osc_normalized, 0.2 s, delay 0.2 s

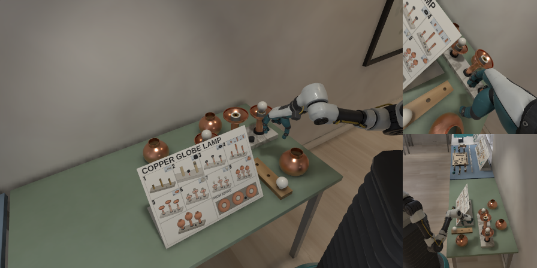R 377 -372 194, 0 0 -100, 91 -42 0, 58, tips 15 11 124, 23 83 126, 7 83 125, -10 40 66, -21 39 60. Base. Camera 467 458 857, 19 -75 -64, -98 -21 -5

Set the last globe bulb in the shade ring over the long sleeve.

[-0.088, 0.256, -0.155, 0.007, 0.006, 0.414, -0.21, 0.000, 0.000, 0.000, 0.000, 0.000, 0.000, 0.000, 0.000, 0.000, 0.000, 0.000, 0.000, 0.000, 0.000, 0.000, 0.000, 0.000, 0.000]
